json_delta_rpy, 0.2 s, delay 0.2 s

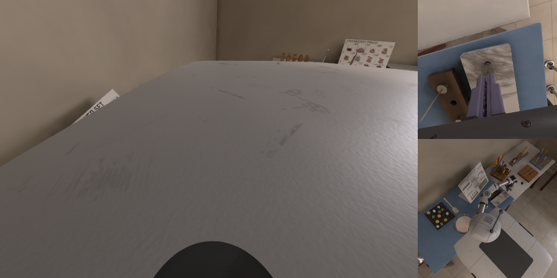R 391 -657 113, 0 1 -100, -100 4 0, 2. Base. Head -71 43. Camera 197 -78 618, 24 -69 -68, -94 -33 0

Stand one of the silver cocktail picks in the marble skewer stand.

{"arm": {"position": {"x": 0.2, "y": -0.2, "z": -4.7}, "grip": 0.00}}
